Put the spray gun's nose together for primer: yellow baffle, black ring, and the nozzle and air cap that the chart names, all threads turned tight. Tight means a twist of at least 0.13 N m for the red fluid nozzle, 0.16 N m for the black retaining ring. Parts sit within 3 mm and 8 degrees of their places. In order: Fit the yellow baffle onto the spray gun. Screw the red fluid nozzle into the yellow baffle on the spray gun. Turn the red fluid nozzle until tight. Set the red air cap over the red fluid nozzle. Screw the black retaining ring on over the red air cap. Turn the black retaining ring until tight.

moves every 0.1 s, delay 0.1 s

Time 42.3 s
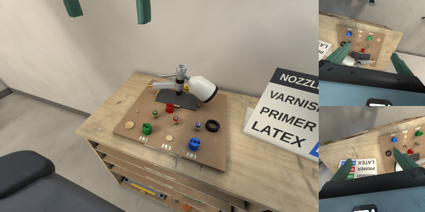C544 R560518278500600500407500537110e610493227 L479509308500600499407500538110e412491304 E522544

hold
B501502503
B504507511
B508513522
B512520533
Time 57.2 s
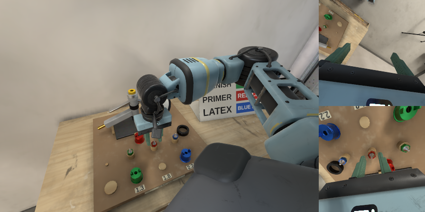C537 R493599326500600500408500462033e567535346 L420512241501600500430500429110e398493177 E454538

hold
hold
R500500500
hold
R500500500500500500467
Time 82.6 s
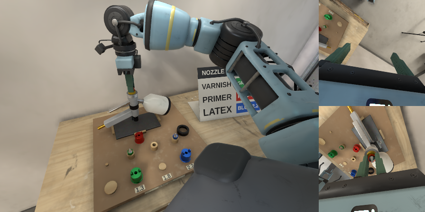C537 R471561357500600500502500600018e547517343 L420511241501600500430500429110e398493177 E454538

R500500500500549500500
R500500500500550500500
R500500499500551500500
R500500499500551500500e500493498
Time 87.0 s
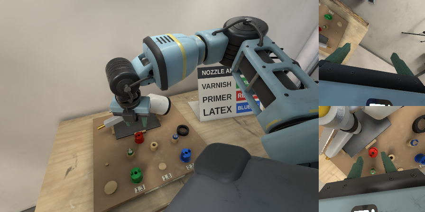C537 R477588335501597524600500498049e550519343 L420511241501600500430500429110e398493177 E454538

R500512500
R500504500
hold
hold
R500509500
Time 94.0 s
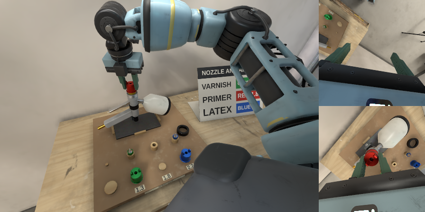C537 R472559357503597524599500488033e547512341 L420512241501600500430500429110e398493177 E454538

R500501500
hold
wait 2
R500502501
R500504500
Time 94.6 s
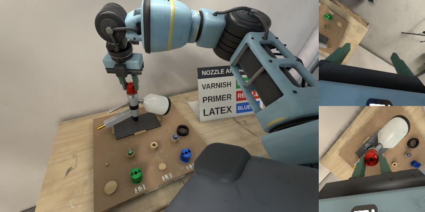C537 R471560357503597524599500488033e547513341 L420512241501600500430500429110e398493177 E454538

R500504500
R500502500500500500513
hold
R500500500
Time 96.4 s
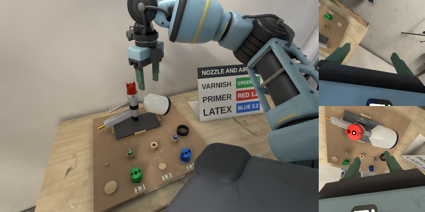C537 R492555352500600502544498590064e568521343 L420511241501600500430500429110e398493177 E454538

R531529495498459499500
R532533494499474500500
R533536494500490500500
R533537494
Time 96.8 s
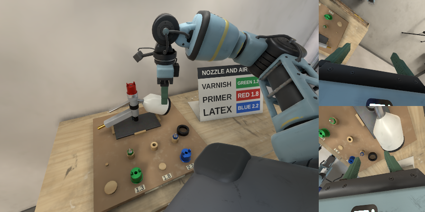C537 R506569349500600500496500600064e583531341 L420511241501600500430500429110e398493177 E454538

R532538494
R529537495
R525534496
R518528497
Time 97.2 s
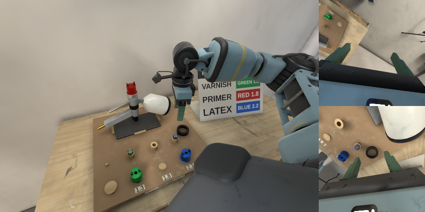C537 R519586347500600500495500600064e597539335 L420511241501600500430500429110e398493177 E454538

R510519498
R503509499
R501503499
hold
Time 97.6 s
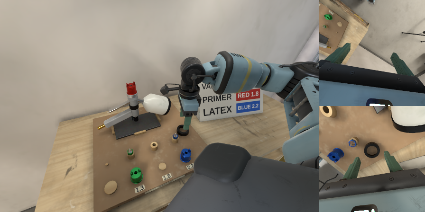C537 R523593346500600500495500600064e600541333 L420511241501600500430500429110e398493177 E454538

R500500500
R500501500
R500506500
R500513500
R500518501
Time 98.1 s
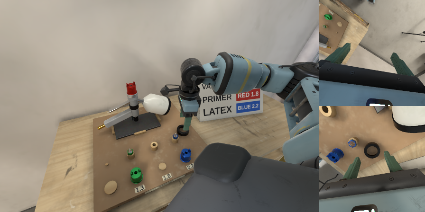C537 R523595346500600500495500600064e600542333 L420511241501600500430500429110e398493177 E454538

R500521500
R500519500
R500516500
R500512500
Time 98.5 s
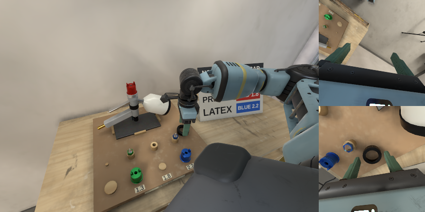C537 R523603346500600500495500600064e599543333 L420511241501600500430500429110e398493177 E454538

R500509500
hold
hold
hold
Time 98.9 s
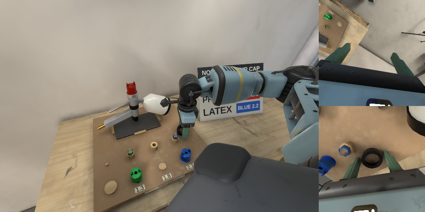C537 R523606346500600500495500600064e599543333 L420511241501600500430500429110e398493177 E454538

R500500500500500500460
R500500500500500500460
R500500500500500500460
R500500500500500500460
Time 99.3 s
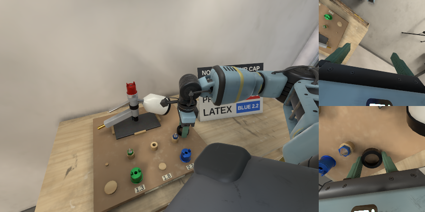C537 R523606346500600500495500600051e599543333 L420511241501600500430500429110e398493177 E454538

R500500500500500500490
R500500500500500500490
R500494500500500500490
R500483500
R499470500500495500500e500492500
R497459500500487500500e497489501 Le500498499
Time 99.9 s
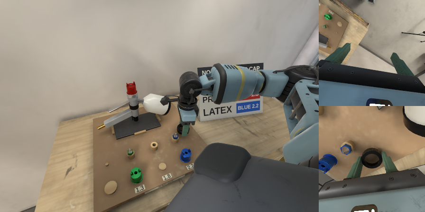C537 R523601346500600500494500600051e600542333 L420512241501600500430500429110e398493177 E454538

R494453502500475500500e493489503
R491453502499462499500e488487506
R487455503499453499500
R483457504500451500500
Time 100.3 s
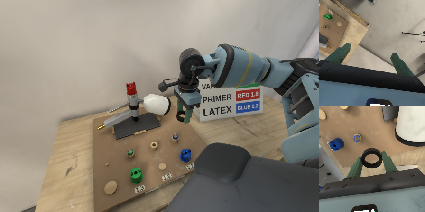C537 R520581347500600500450500587050e595536336 L420511241501600500430500429110e398493177 E454538

R479459504500450500500
R476461505500450500500
R472465506500451500500e467480510
R468468507500450500500e465477508
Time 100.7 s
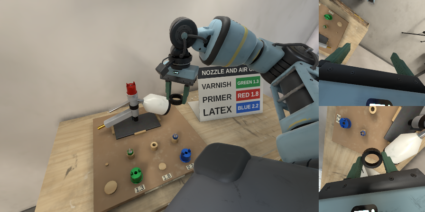C537 R510563349500600500404500528050e582528340 L420511241501600500430500429110e398493177 E454538

R465470507500450500500
R463474508500450500500
R460479509500450500500
R458483509501451500500e456487502
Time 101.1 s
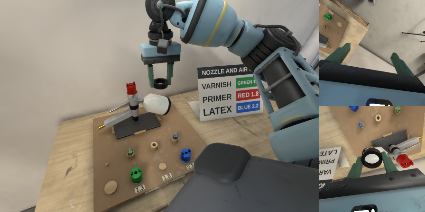C537 R494550353500600499412500453050e564521343 L420511241501600500430500429110e398493177 E454538

R457490509501455500500e456490500
R457497509500463500500e457494498
R464505508500475501500
R478512505501489501500
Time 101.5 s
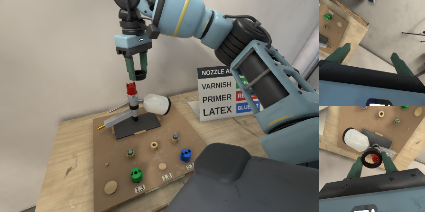C537 R475547356501600499456500410050e546518343 L420512241501600500430500429110e398493177 E454538

R491513502
hold
R500501501500500500500
hold
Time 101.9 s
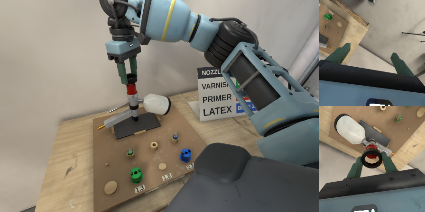C537 R471551357500600500460500408051e544519343 L420511241501600500430500429110e398493177 E454538

hold
R501507500
R501514501
R500517501
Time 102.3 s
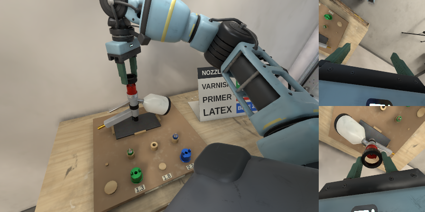C537 R472553357500600500460500408051e545521344 L420511241501600500430500429110e398493177 E454538

R500515500
R500510500
R500507500
R500504500
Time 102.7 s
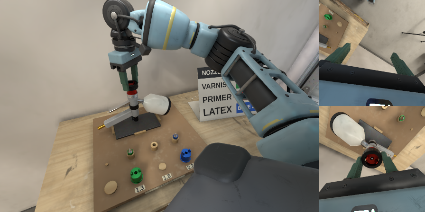C537 R472558357500600500460500408051e545523344 L420511241501600500430500429110e398493177 E454538

R500503500
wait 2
R500501500
R500499500
hold
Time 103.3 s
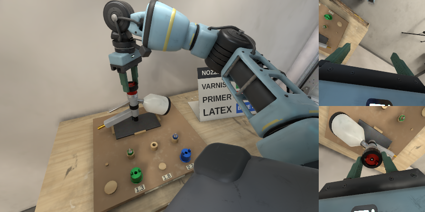C537 R472559357500600500460500408051e545523344 L420511241501600500430500429110e398493177 E454538

hold
hold
R500501500
R500502500
R500503500
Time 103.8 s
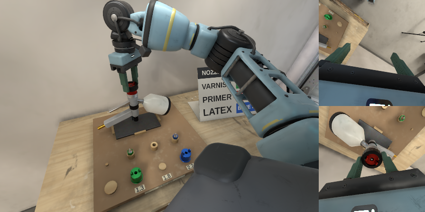C537 R472559357500600500460500408051e545523344 L420511241501600500430500429110e398493177 E454538

hold
R500503500
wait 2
R500501500
R500499500
hold
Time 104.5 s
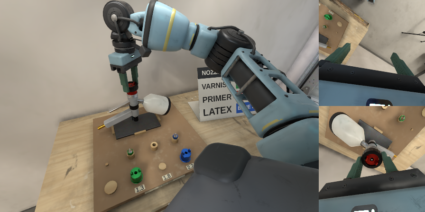C537 R472559357500600500460500408051e545523344 L420511241501600500430500429110e398493177 E454538

hold
R501500500
R501501500
R500502500
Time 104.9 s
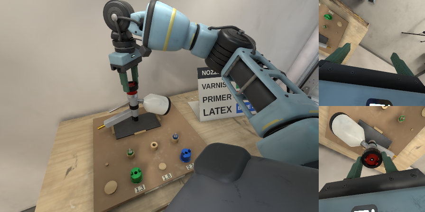C537 R472559357500600500460500408051e546523344 L420511241501600500430500429110e398493177 E454538

R500503500
hold
hold
hold
R500505500
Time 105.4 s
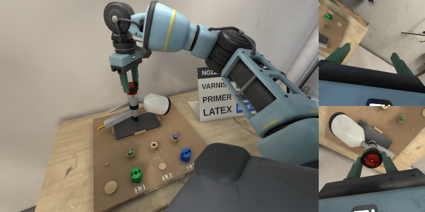C537 R472559357500600500460500408051e546524344 L420511241501600500430500429110e398493177 E454538

R500510500
R500511500
R500509500
R500506500
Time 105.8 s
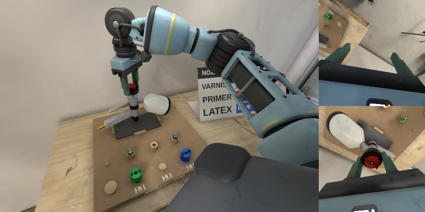C537 R472563357500600500460500408051e546525345 L420511241501600500430500429110e398493177 E454538

R500504500500503500500
R500502500500522500500e501495499
R500501500500543500500
R500501500500552500500
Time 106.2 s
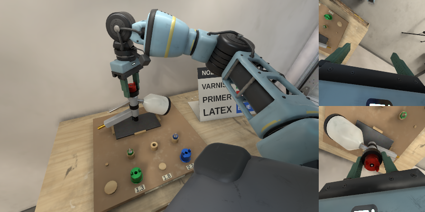C537 R472565357500600500440500420050e547524345 L420511241501600500430500429110e398493177 E454538

R500501500500551500500
R500501501501538500500
R500501501500524500500
R500501501500518500500
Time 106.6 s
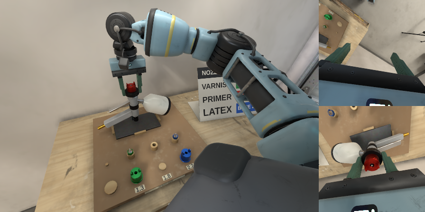C537 R472565357500600500403500476050e547524345 L420511241501600500430500429110e398493177 E454538

R500501501501518500500
R500501501500518500500e501496499
R500501501500520500500
R500501501501532500500
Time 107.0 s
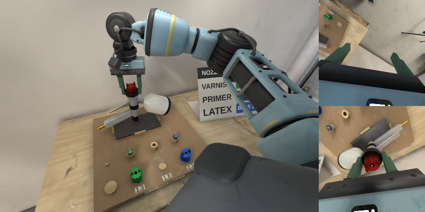C537 R472565357500600500400500501050e547523345 L420511241501600500430500429110e398493177 E454538

R501501501500546500500
R501501501500552500500
R500500500500486500500
hold
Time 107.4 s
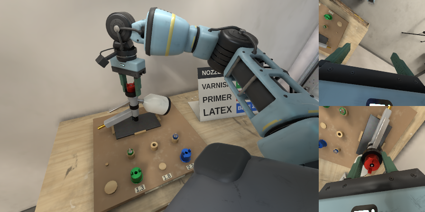C537 R472565357500600500417500555050e547523345 L420511241501600500430500429110e398493177 E454538

hold
hold
hold
R500500500500510500500e501496499
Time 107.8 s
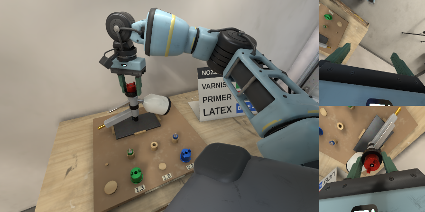C537 R472565357500600500404500527050e547524345 L420511241501600500430500429110e398493177 E454538

R500500500500520500500
R500500500500523500500
R500500500500522500500
R500500500500522500500
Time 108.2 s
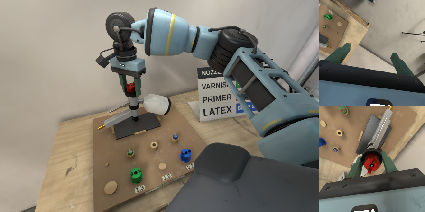C537 R471565357500600500415500553050e547523344 L420512241501600500430500429110e398493177 E454538

R500500500500522500500
R500500500500516500500
R500500500500510500500
R500500500500508500500
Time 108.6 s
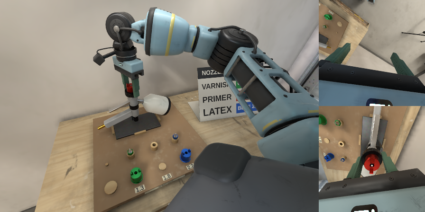C537 R471565357500600500433500574050e547523344 L420512241501600500430500429110e398493177 E454538

R500500500500508500500
R500500500500507500500
R500500500500508500500
R500500500501514500500e500496499
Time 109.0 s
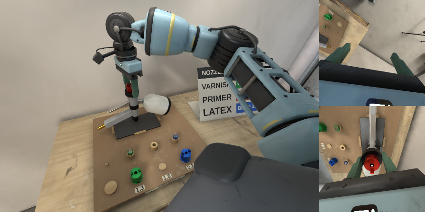C537 R471565357500600500442500581050e547522344 L420512241501600500430500429110e398493177 E454538

R500500500501520500500
R500500500500522500500
R500500500500522500500
R500500500501522500500
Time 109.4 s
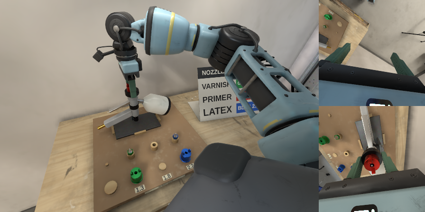C537 R471565357500600500473500596050e547521344 L420511241501600500430500429110e398493177 E454538

R500500500501521500500
R501500500501513500500
hold
hold
